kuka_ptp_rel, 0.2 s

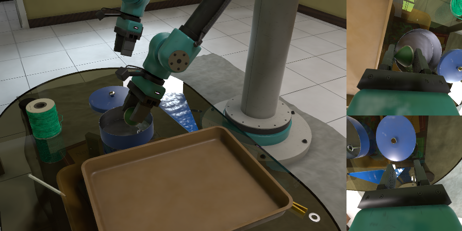R joints 9 69 97 49 -21 133, 607 -253 152, 40 -2 -92, -27 -96 -10, 44. L joints 0 94 48 136 -9 19, 806 -2 105, 53 -19 -83, -31 -95 2, 43. Camera 1299 557 592, -63 -54 -56, -65 76 0

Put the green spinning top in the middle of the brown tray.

L: PTP_REL {A1 3.11, A2 -1.32, A3 0.56, A4 -2.41, A5 0.37, A6 2.68}
L: GRIP(33.2)
